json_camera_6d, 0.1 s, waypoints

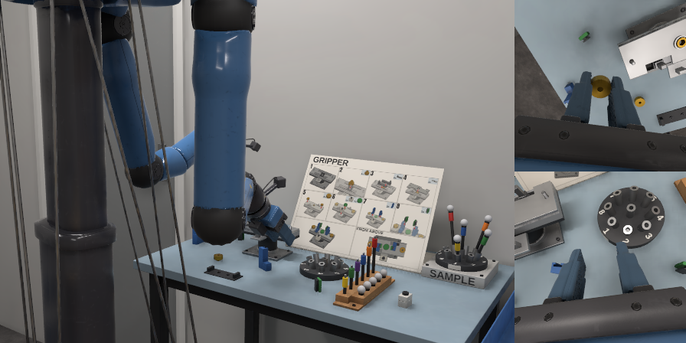R 65 170 1524, 48 61 64, 73 14 -67, 41. L -70 68 1766, 7 96 27, 38 23 -89, 24. Base. Camera 549, 1 -98 -18
{"right": {"position": [0.065, 0.170, 1.524], "rotation": [0.495, -0.783, 0.377, 0.727, 0.136, -0.673], "gripper": 0.041}, "left": {"position": [-0.070, 0.068, 1.766], "rotation": [0.921, -0.164, 0.353, 0.384, 0.230, -0.894], "gripper": 0.024}, "base": [0.000, 0.000, 0.000]}

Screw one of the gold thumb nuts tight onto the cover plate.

{"right": {"position": [0.065, 0.170, 1.525], "rotation": [0.501, -0.782, 0.372, 0.720, 0.137, -0.681], "gripper": 0.041}, "left": {"position": [-0.032, 0.102, 1.741], "rotation": [0.886, -0.099, 0.453, 0.464, 0.174, -0.869], "gripper": 0.013}, "base": [0.000, 0.000, 0.000]}
